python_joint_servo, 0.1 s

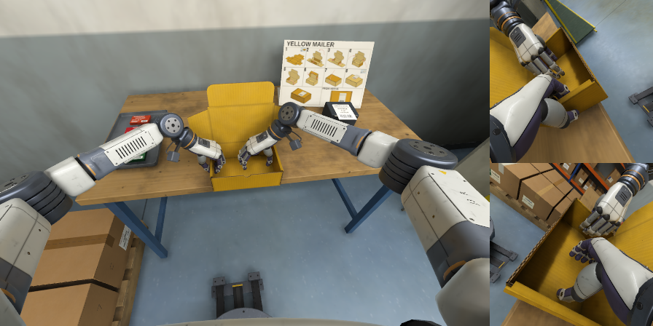R joints 72 25 -84 64 111 -64 -68, 598 -61 33, 0 2 -100, -11 99 2, 72, tips 15 3 124, 21 90 125, 4 90 125, -12 91 122, -27 91 109. L joints 64 34 -72 79 96 -62 -50, 576 97 37, 0 0 -100, -10 99 0, 5, tips 15 -37 124, 21 -56 124, 4 -57 124, -13 -58 122, -28 -58 109. Torso joints 671. Base. Head -2 49. Camera 122 -3 580, 66 -2 -75, -3 -100 0
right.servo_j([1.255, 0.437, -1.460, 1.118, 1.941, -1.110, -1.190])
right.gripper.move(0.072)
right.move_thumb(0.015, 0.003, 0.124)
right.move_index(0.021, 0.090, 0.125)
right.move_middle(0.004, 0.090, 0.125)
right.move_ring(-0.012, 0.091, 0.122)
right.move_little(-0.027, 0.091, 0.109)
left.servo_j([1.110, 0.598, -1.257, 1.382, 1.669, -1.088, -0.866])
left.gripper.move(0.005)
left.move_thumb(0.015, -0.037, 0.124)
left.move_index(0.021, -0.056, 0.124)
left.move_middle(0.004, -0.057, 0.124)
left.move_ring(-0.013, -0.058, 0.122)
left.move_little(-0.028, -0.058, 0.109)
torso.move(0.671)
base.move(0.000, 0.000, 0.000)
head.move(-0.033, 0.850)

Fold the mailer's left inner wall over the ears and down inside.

right.servo_j([1.254, 0.428, -1.459, 1.100, 1.944, -1.115, -1.199])
right.move_middle(0.004, 0.090, 0.126)
right.move_little(-0.028, 0.092, 0.109)
left.servo_j([1.109, 0.592, -1.256, 1.368, 1.674, -1.090, -0.875])
left.gripper.move(0.000)
left.move_thumb(0.015, -0.049, 0.120)
left.move_index(0.021, -0.049, 0.121)
left.move_middle(0.004, -0.051, 0.121)
left.move_ring(-0.013, -0.056, 0.121)
base.move(0.038, 0.003, 0.002)
